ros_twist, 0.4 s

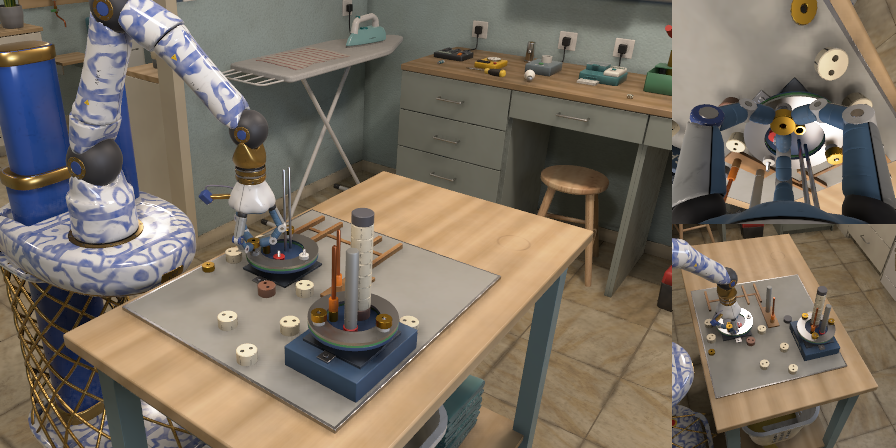R 396 121 901, 0 0 -100, -23 97 0, 20, tips 0 -19 132, 16 8 132, -16 8 132. Base. Camera 1227 -717 1538, -53 72 -45, 80 60 1

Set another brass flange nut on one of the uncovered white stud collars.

twist: {linear: {x: -0.001, y: 0.001, z: -0.020}, angular: {x: 0.00, y: 0.00, z: -0.41}}
gripper: {position: 0.005}
thumb: {thumb_x: 0.000, thumb_y: 0.015, thumb_z: -0.010}
index: {index_x: -0.020, index_y: -0.015, index_z: -0.017}
middle: {middle_x: 0.020, middle_y: -0.011, middle_z: -0.017}
cmd_vel: {linear: {x: 0.000, y: 0.000}, angular: {z: 0.000}}
